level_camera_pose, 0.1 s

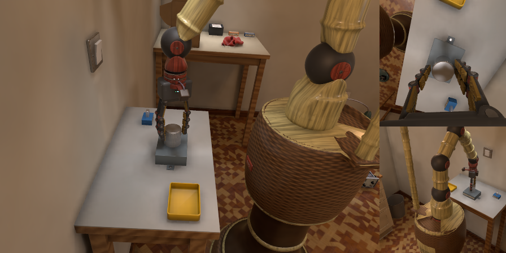R -25 472 692, 0 100 1, -92 0 -38, 65. Camera 566, 3 55 84, 100 -6 0
R494618423500600501408500462065

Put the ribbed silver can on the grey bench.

R494618423500600501408500461025
